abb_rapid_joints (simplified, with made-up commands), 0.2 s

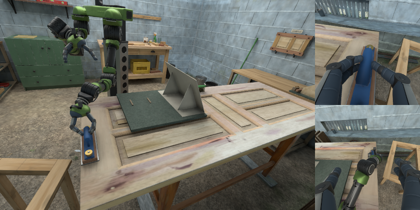R joints -50 64 62 53 -86 68, 499 465 1157, 32 75 -57, 92 -39 0, 124, tips 0 -71 146, 12 70 147, -12 70 146. L joints 37 30 78 18 -46 92, 653 694 885, 31 78 -54, 92 -39 -3, 18, tips 0 15 142, 12 -18 145, -12 -21 146. Torso joints 496. Base. Camera 904 1235 1373, -73 -47 -51, -58 81 10
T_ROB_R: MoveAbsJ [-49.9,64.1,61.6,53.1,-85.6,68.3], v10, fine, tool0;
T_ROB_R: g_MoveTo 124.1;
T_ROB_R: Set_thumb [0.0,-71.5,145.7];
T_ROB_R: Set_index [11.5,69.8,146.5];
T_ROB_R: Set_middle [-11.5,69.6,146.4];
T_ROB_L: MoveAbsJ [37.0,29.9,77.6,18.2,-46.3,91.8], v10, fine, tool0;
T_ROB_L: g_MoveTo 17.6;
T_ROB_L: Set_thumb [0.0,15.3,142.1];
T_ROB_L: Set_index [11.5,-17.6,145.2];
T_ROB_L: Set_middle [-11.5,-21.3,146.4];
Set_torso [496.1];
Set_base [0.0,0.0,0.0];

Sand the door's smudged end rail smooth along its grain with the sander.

T_ROB_R: MoveAbsJ [-49.9,64.4,60.9,53.1,-85.5,68.0], v20, fine, tool0;
T_ROB_R: Set_thumb [0.0,-71.4,145.8];
T_ROB_R: Set_index [11.5,70.4,146.4];
T_ROB_R: Set_middle [-11.5,70.0,146.2];
T_ROB_L: MoveAbsJ [40.3,45.5,48.6,28.5,-36.1,79.7], v600, fine, tool0;
T_ROB_L: g_MoveTo 2.6;
T_ROB_L: Set_thumb [0.0,-6.8,131.8];
T_ROB_L: Set_index [11.5,2.8,137.3];
T_ROB_L: Set_middle [-11.5,2.2,137.0];
